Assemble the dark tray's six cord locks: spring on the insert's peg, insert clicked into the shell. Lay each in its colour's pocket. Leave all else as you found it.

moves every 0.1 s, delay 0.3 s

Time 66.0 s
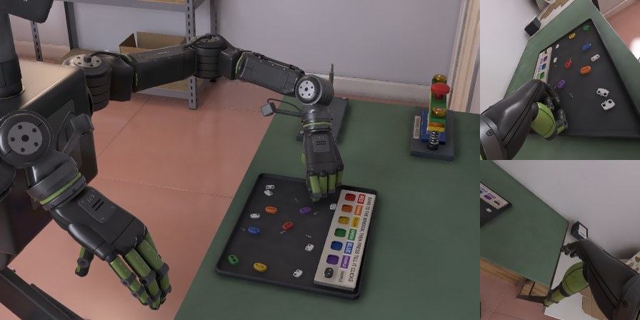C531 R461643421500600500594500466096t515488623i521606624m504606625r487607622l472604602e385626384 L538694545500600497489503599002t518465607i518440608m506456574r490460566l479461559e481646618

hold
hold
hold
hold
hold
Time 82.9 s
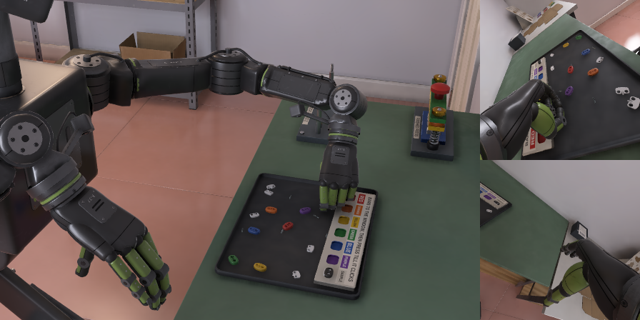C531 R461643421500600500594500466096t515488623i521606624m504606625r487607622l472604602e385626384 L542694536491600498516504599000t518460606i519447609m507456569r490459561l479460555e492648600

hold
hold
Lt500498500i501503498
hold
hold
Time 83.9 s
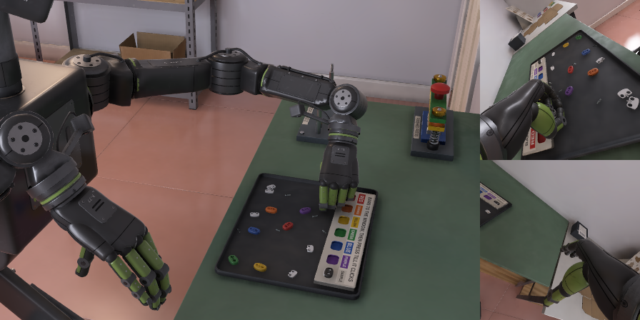C531 R461643421500600500594500466096t515488623i521606624m504606625r487607622l472604602e385626384 L542694536491600498516503599000t518460607i519447608m507456569r490459561l479460555e492648600

L500499500
L501499500
L501498500
L501498500
L501499500
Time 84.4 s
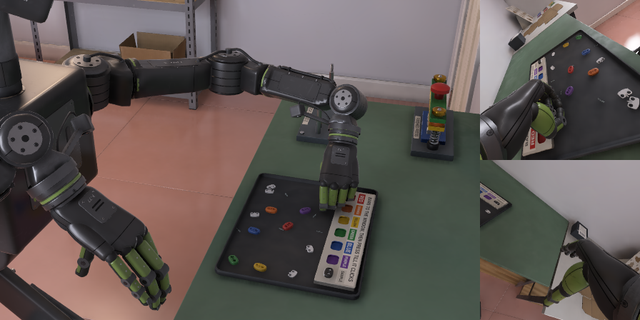C531 R461643421500600500594500466096t515488623i521606624m504606625r487607622l472604602e384626384 L543694535490600498516504599000t518460607i519447608m507456569r490459561l479460555e492648599

hold
L500499500
hold
hold
L500499500
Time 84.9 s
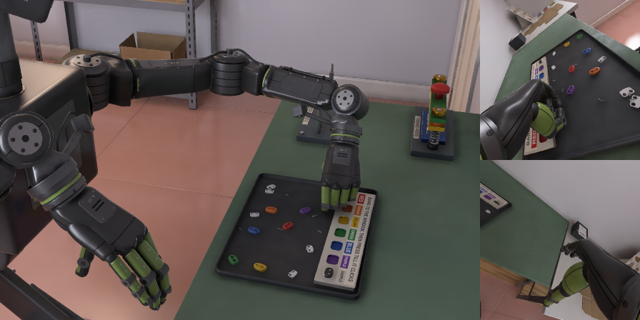C531 R461643421500600500594500466096t515488623i521606624m504606625r487607622l472604602e384626384 L544694535491600498516504599000t518460607i519447608m507456569r490459561l479460555e493648598

hold
hold
hold
hold
hold
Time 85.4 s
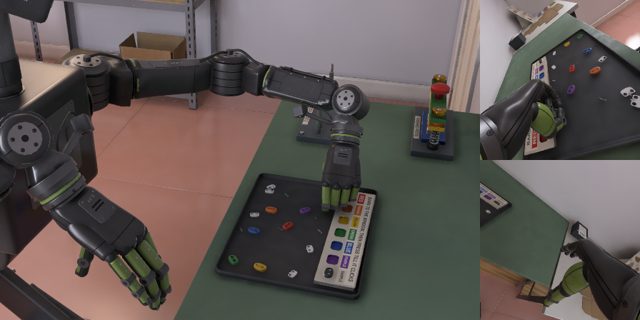C531 R461643421500600500594500466096t515488623i521606624m504606625r487607622l472604602e384626384 L544694535491600498516504599000t518460607i519447608m507456569r490459561l479460555e493648598

hold
hold
hold
hold
hold
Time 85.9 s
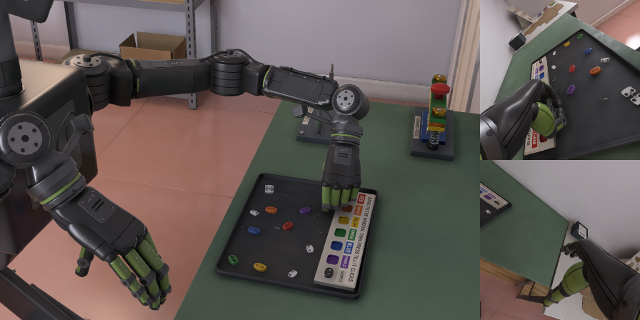C531 R461643421500600500594500466096t515488623i521606624m504606625r487607622l472604602e384626384 L544694535491600498516504599000t518460607i519447608m507456569r490459561l479460555e493648598

hold
hold
hold
hold
hold
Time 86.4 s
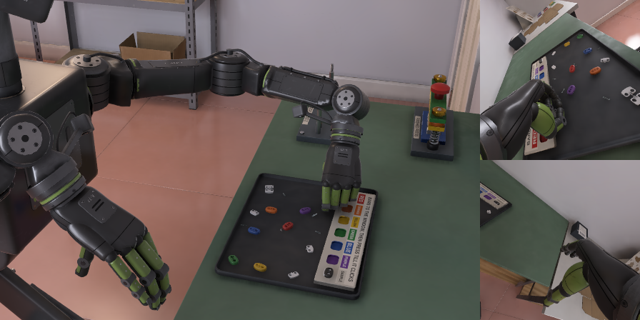C531 R461643421500600500594500466096t515488623i521606624m504606625r487607622l472604602e384626384 L544694535491600498516504599000t518460607i519447608m507456569r490459561l479460555e493648598

hold
L498499500
L497499501e499496503
L496499501
L495498501
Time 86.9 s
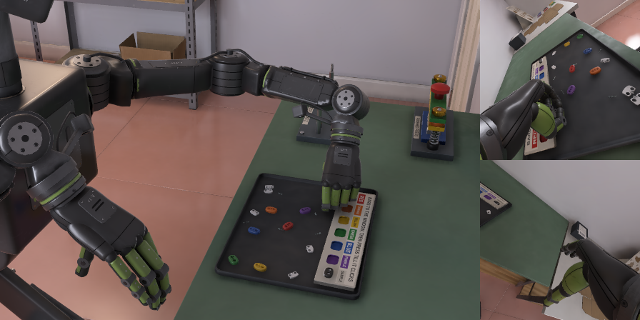C531 R461643421500600500594500466096t515488623i521606624m504606625r487607622l472604602e384626384 L544694535491600498516504599000t518460607i519447608m507456569r490459561l479460555e493648598

L495499501
L496499502
hold
hold
hold
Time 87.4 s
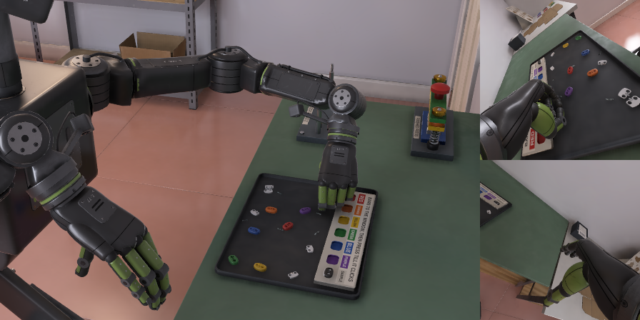C531 R461643421500600500594500466096t515488623i521606624m504606625r487607622l472604602e385626384 L542694536491600498516503599000t517460607i519447608m507456569r490459561l479460555e492647600

hold
hold
hold
hold
hold
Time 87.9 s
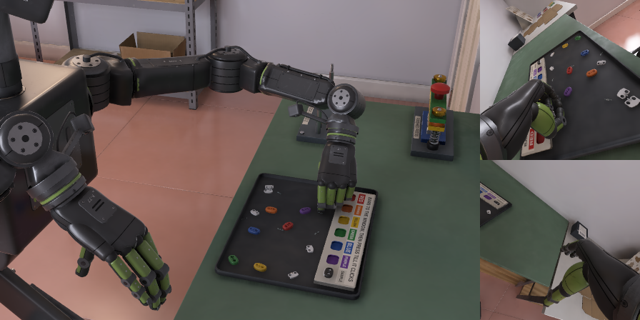C531 R461643421500600500594500466096t515488623i521606624m504606625r487607622l472604602e385626384 L542694536491600498516503599000t517460607i519447608m507456569r490459561l479460555e492647601

hold
hold
hold
hold
hold
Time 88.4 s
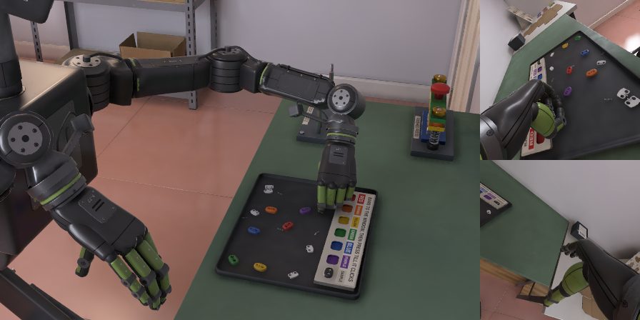C531 R461643421500600500594500466096t515488623i521606624m504606625r487607622l472604602e385626384 L542694536491600498516503599000t517460607i519447608m507456569r490459561l479460555e492647601

hold
hold
hold
hold
hold
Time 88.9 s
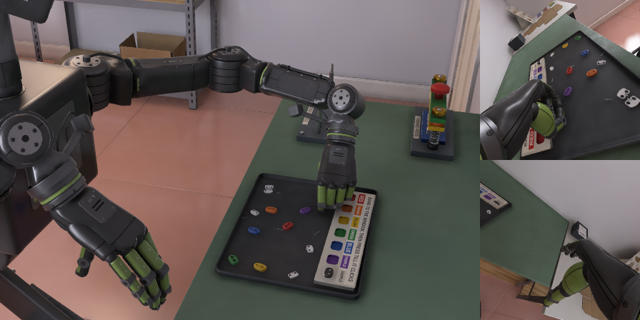C531 R461643421500600500594500466096t515488623i521606624m504606625r487607622l472604602e385626384 L542694536491600498516503599000t517460607i519447608m507456569r490459561l479460555e492647601

hold
hold
hold
hold
hold
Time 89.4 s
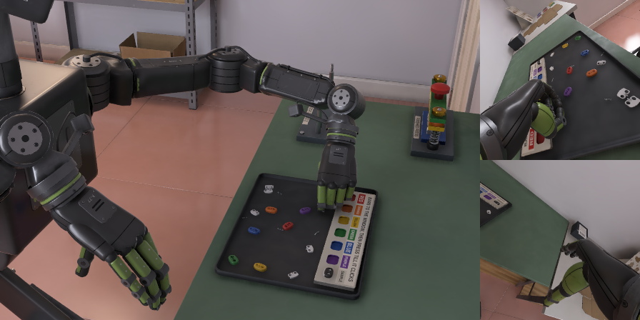C531 R461643421500600500594500466096t515488623i521606624m504606625r487607622l472604602e385626384 L542694536491600498516504599000t517460607i519447608m507456569r490459561l479460555e492647601

hold
hold
hold
hold
hold
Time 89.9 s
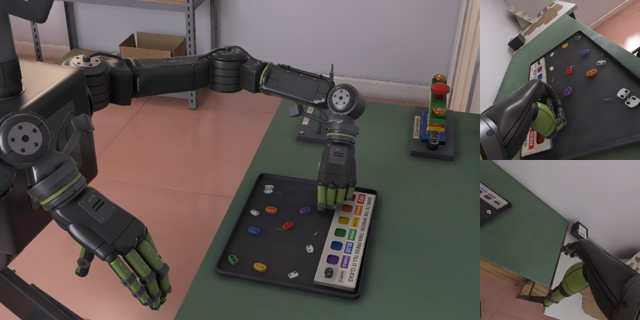C531 R461643421500600500594500466096t515488623i521606624m504606625r487607622l472604602e385626384 L542694536491600498516503599000t517460607i519447608m507456569r490459561l479460555e492647601

hold
hold
hold
hold
hold
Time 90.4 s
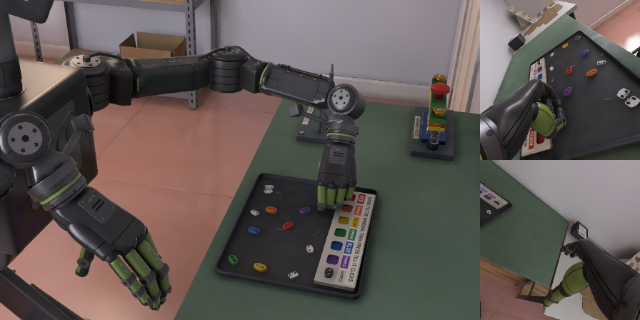C531 R461643421500600500594500466096t515488623i521606624m504606625r487607622l472604602e385626384 L542694536491600498516503599000t517460607i519447608m507456569r490459561l479460555e492647601

hold
hold
hold
hold
hold
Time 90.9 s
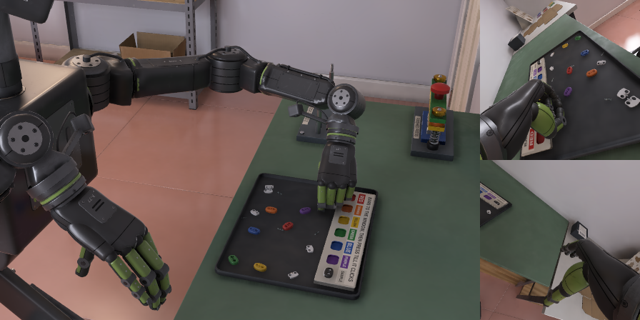C531 R461643421500600500594500466096t515488623i521606624m504606625r487607622l472604602e385626384 L542694536491600498516503599000t517460607i519447608m507456569r490459561l479460555e492647601

hold
hold
hold
hold
hold
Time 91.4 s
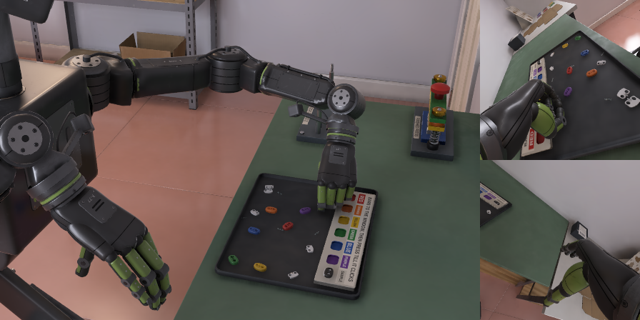C531 R461643421500600500594500466096t515488623i521606624m504606625r487607622l472604602e385626384 L542694536491600498516503599000t517460607i519447608m507456569r490459561l479460555e492647601

hold
hold
hold
hold
hold
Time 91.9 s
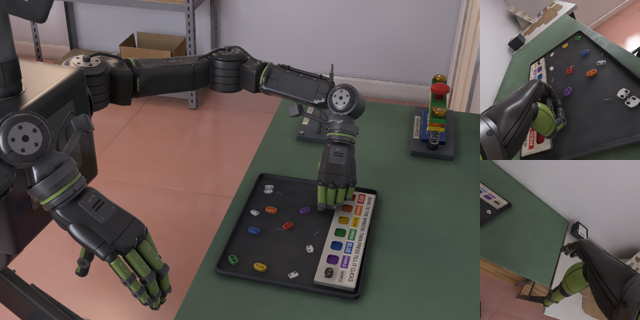C531 R461643421500600500594500466096t515488623i521606624m504606625r487607622l472604602e385626384 L542694536491600498516503599000t517460607i519447608m507456569r490459561l479460555e492647601

hold
hold
hold
hold
hold
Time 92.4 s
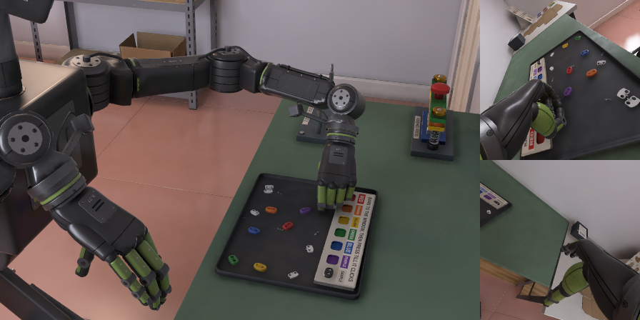C531 R461643421500600500594500466096t515488623i521606624m504606625r487607622l472604602e385626384 L542694536491600498516503599000t517460607i519447608m507456569r490459561l479460555e492647601

hold
hold
hold
hold
hold
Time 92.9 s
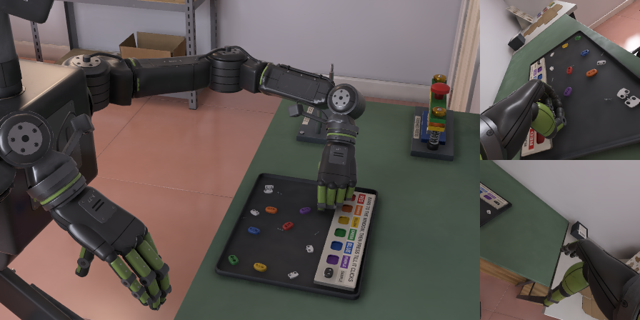C531 R461643421500600500594500466096t515488623i521606624m504606625r487607622l472604602e385626384 L542694536491600498516503599000t517460607i519447608m507456569r490459561l479460555e492647601

L499498500
L499496500
L499491500
L499488501500499500500
L499491501500493500500
L498496502500486500500
L497499503500483500500
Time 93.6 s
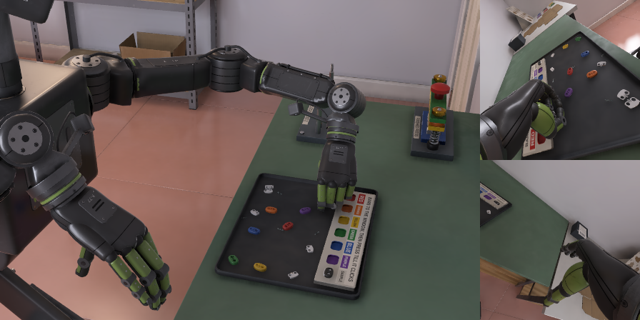C531 R461643421500600500594500466096t515488623i521606624m504606625r487607622l472604602e385626384 L542692536491600498516504599000t517460607i519447608m507456569r490459561l479460555e492646601

L497500503499483500500
L498500501499489499500
L498499500
hold
hold
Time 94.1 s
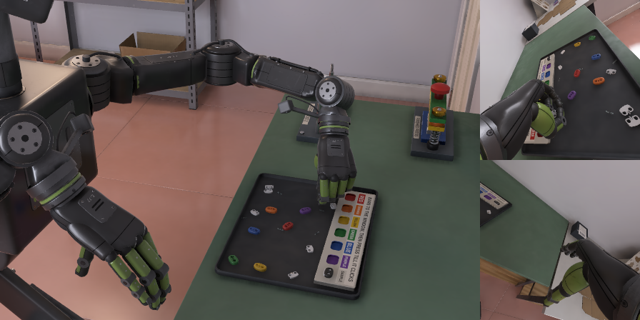C531 R461643421500600500594500466096t515488623i521606624m504606625r487607622l472604602e385626384 L541691536491600495489504599000t517460607i519447608m507456569r490459561l479460555e487645609

hold
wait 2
L491499509501500496500
L483499517501500492500
L486498514501500493500
L494499505
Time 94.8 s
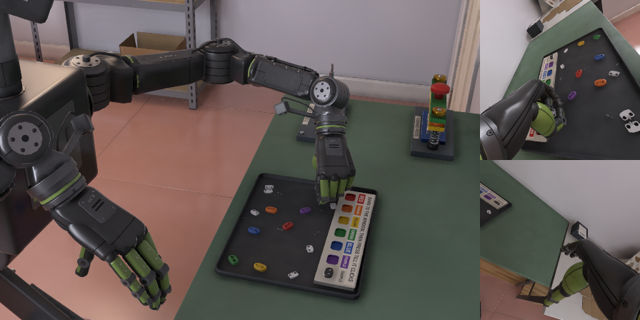C531 R461643420500600500594500466096t515488623i521606624m504606625r487607622l472604602e385626384 L540691538494600496489503599000t517460607i519447608m507456569r490459561l479460555e486645611

hold
hold
hold
hold
L499501501
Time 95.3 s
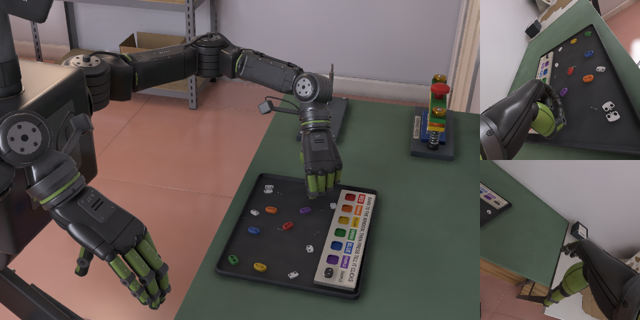C531 R461643421500600500594500466096t515488623i521606624m504606625r487607622l472604602e385626384 L536691541500600497489503599000t517460607i519447608m507456569r490459561l479460555e482645616

L500504501
L500505501
L500504500
L499503500
L499502500
hold
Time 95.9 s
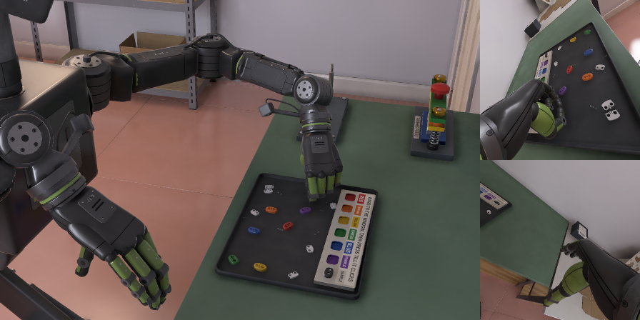C531 R461643421500600500594500466096t515488623i521606624m504606625r487607622l472604602e385626384 L537693541500600497490503599000t517460607i519447608m507456569r490459561l479460555e482645616

hold
hold
Lt500499499i500501499
Lt500501500i500501500
Lt500502500i500498500
Lt500504500i499494500m500500501r500500501l500500501
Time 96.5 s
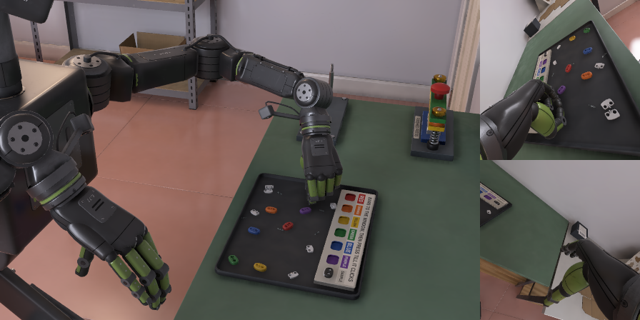C531 R461643421500600500594500466096t515488623i521606624m504606625r487607622l472604602e385626384 L537694541500600497489503599000t517460606i519447608m507456569r490459561l479460555e482646616

Lm500500503r500500502l500501502
Lm500500504r500501503l500501503
Lm500501503r500501503
Lm500500502r500500502l500500502
Lm500500502r500500502
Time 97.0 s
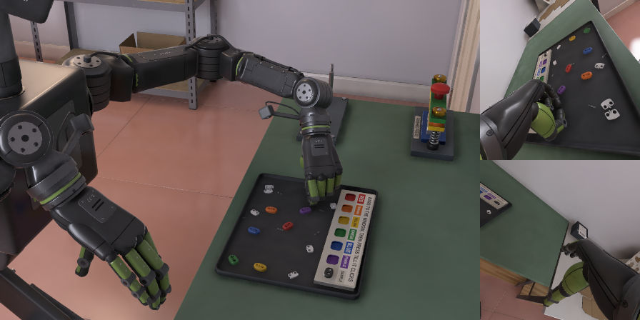C531 R461643421500600500594500466096t515488623i521606624m504606625r487607622l472604602e385626384 L537694541500600497489503599000t517464606i518442608m507457571r490459563l479460557e482646616

Ll500500501
hold
hold
hold
L499498500
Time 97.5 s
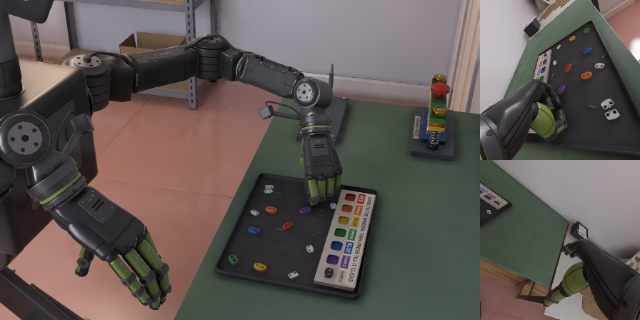C531 R461643421500600500594500466096t515488623i521606624m504606625r487607622l472604602e385626384 L537694541500600497489503599001t517465606i518441608m507457574r490460566l478461559e482646616

L500496500
L500492500e501493500
L500490500e500495500
L505493503e502497498
L509497504
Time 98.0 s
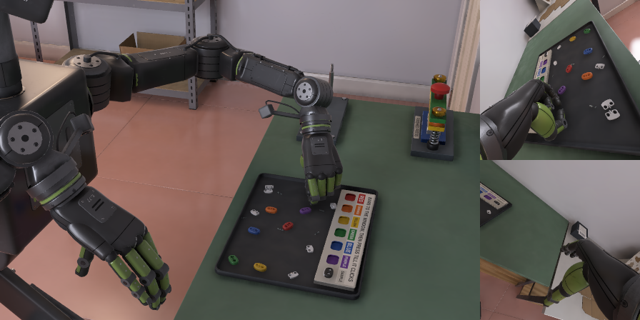C531 R461643421500600500594500466096t515488623i521606624m504606625r487607622l472604602e385627384 L537693541500600497490503599001t517465606i518441608m507457574r490460566l478461559e482645616

L507500503
hold
hold
hold
Lt500498499i500503499
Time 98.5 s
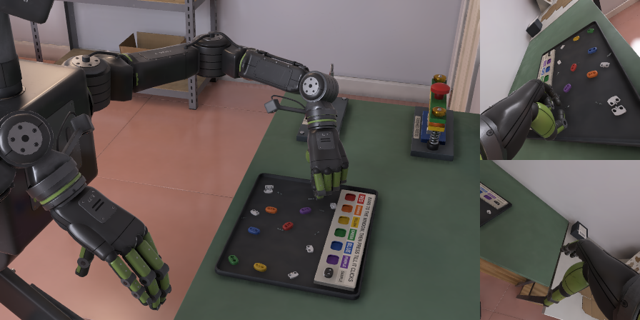C531 R461643421500600500594500466096t515488623i521606624m504606625r487607622l472604602e385627384 L540691542500600497490503599001t517465606i518441608m507457574r490460566l478461559e483644615

Lt500498500i500502500
Lt501497498i501503498m500500499r500500499
Lt501494497i501506497m500500497r500500497l501500498
Lt500501500i500501500m499500500r499500500l501500500
Lt500498499i500503499m500500499r500500499l500500499
Lt499503502i499497502m500500502r500500502l500500501
hold
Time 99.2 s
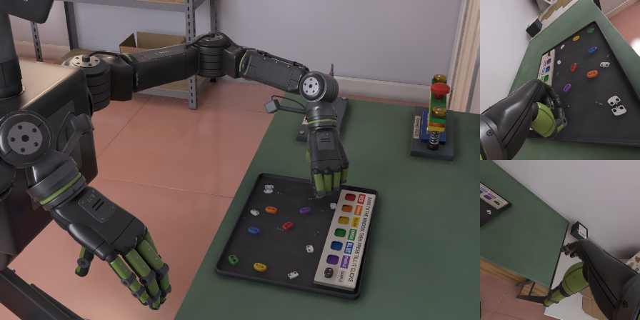C531 R461643421500600500594500466096t515488623i521606624m504606625r487607622l472604602e385627384 L539691542500600497490503599000t518461605i519446606m506457573r490460565l479461559e483644615

hold
L493502498500503500500
L487504496500505500500
L490505497
L496505499
L499504500
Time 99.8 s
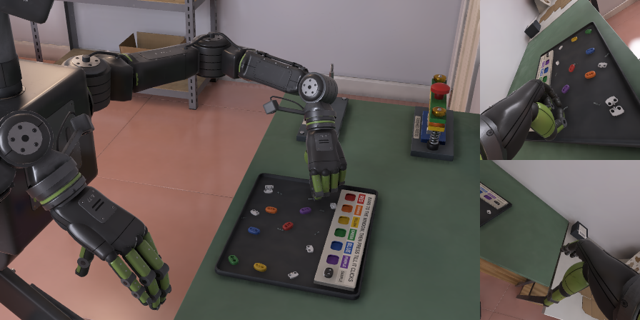C531 R461643421500600500594500466096t515488623i521606624m504606625r487607622l472604602e385627384 L537692541500600497493503600000t517463606i519444608m507457574r490460566l479461559e482644616

L500502501
L500501500
L499500500
hold
hold
